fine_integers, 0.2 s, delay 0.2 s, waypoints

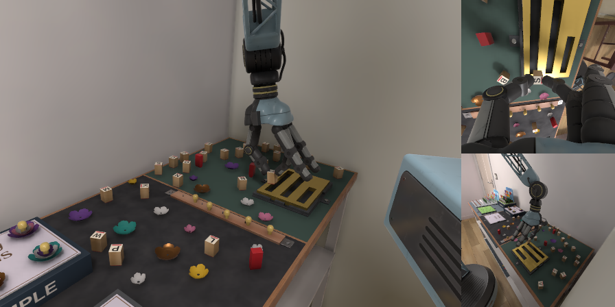R 610 315 81, -11 -19 -97, -45 -87 22, 14, tips 0 -20 175, 30 101 174, 0 17 178, -30 101 174. Base. Camera -102 374 394, 93 6 -37, 9 -99 6
60994,31464,8110,28402,-6910,-921,1375,0,-1972,17544,3034,10140,17431,0,1734,17764,-3034,10141,17431,0,0,0

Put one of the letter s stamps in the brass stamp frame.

60975,31663,6110,28418,-6880,-910,0,0,-442,16894,3034,10744,17009,0,-562,16764,-3034,10745,17009,-3,0,1
